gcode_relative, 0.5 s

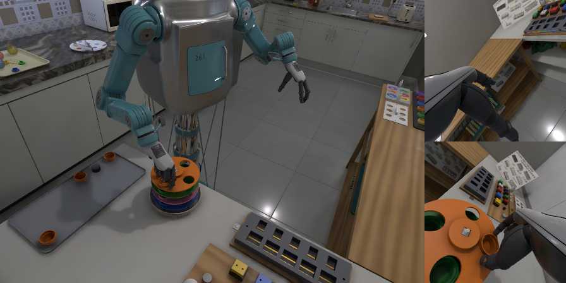R 326 -365 985, 0 0 -100, 100 -1 0, 34, tips 14 13 124, 15 80 126, 7 44 67. L 360 283 1113, 0 0 -100, -100 0 0, 96, tips 15 12 123, 21 -106 124, 4 -106 125. Base. Camera 842 -706 1632, -54 58 -61, 69 72 8

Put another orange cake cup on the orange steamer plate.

T1 G91 G1 X4.5 Y-30.5 Z20.8 A0.1 B0.4 C-2.7 S35.0
T1 M100 (thumb) 0.0 1.0 0.0
T1 M100 (middle) 0.0 -0.2 4.7
